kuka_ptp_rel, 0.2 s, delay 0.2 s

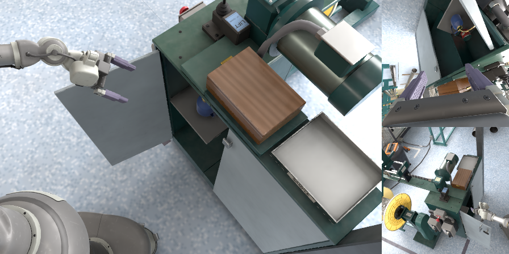R joints -46 82 -69 107 45 30 68, 508 -181 445, 4 -75 -66, 99 -6 13, 94. Torso joints 209. Camera 31 -438 1316, 38 5 -92, 12 -99 0

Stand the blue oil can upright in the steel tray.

PTP_REL {A1 6.17, A2 -0.46, A3 7.09, A4 0.72, A5 -3.01, A6 -14.56, A7 -3.77}
